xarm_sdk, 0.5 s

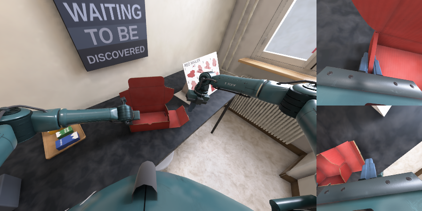R 550 -239 72, 0 20 -98, -12 -97 -20, 0. L 556 117 22, 59 3 -81, 4 -100 -1, 9. Base. Camera 112 -7 517, 74 -6 -67, -9 -100 0
right.set_servo_cartesian([549.5, -239.0, 71.5, -168.5, 1.7, -6.9])
right.set_gripper_position(0)
left.set_servo_cartesian([556.0, 116.6, 22.1, -179.3, -36.0, 2.0])
left.set_gripper_position(70)
base.move(0.0, 0.0, 0.0)

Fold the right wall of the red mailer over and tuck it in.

right.set_servo_cartesian([545.2, -214.1, 20.7, -161.1, 3.1, -6.6])
right.set_gripper_position(3)
left.set_servo_cartesian([556.4, 117.6, 19.1, -179.0, -36.2, 1.9])
left.set_gripper_position(0)
base.move(0.4, 0.0, 0.0)
